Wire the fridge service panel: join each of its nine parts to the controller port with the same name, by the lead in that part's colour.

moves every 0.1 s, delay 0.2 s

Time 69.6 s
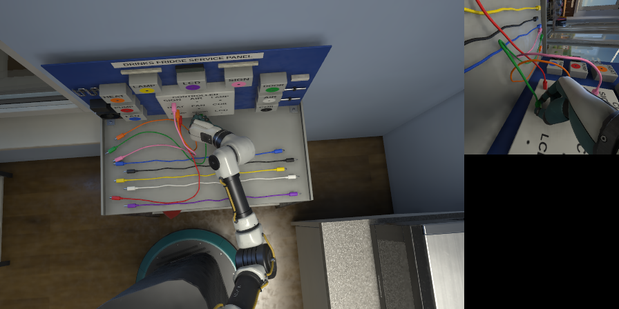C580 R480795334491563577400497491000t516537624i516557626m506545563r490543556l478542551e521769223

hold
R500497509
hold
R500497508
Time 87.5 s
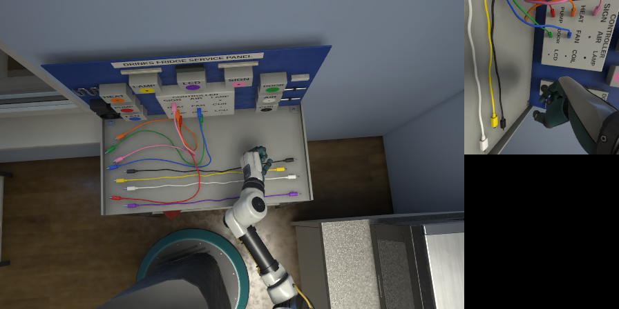C580 R531789301563564544442501582010t516529624i515565625m506543574r490540566l478539559e545765188

R533532481501525498500
R523524488501520499500
R513517493500514499500
R506509497500509499500
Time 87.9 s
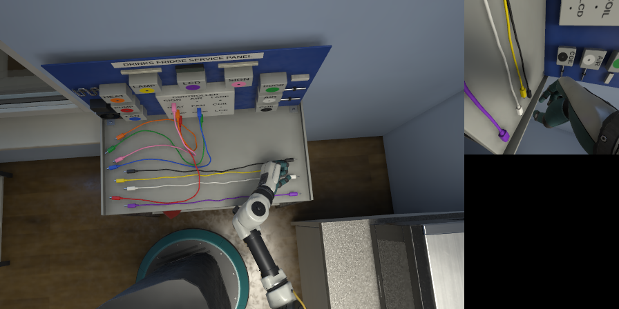C580 R549803291576562517478500597010t516529624i515565625m506543574r490540566l478539559e542766184

R502504499
R500501500500502500500
hold
R499500500
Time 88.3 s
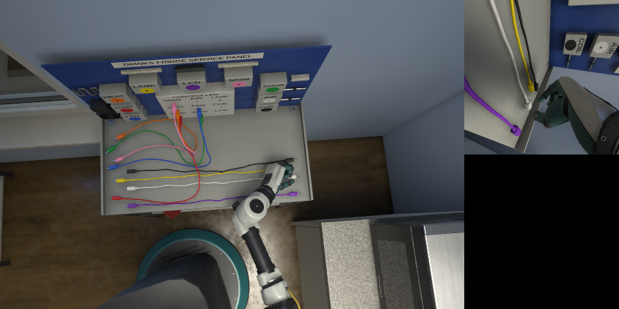C580 R553808288579562506492500600010t516529624i515565625m506543574r490540566l478539559e538769185

hold
R499499500
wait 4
R499499501
hold
hold
hold
R498504500
